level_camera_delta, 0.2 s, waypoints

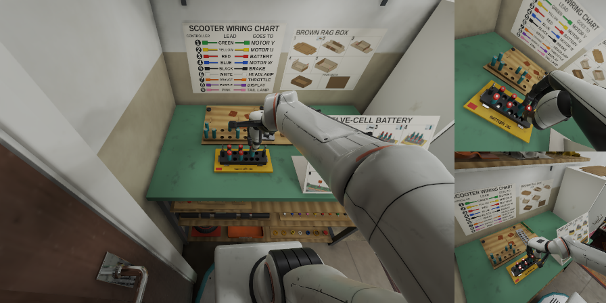R 105 507 483, -1 100 1, 0 -1 100, 8, tips 21 51 176, 34 81 178, 9 80 178, -15 61 80, -32 59 72. Base. Camera 635, 0 75 66, 100 0 0

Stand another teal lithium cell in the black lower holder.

R500533501501500500492t500503499i499498499m500498499r500499501l501500501 B500500500
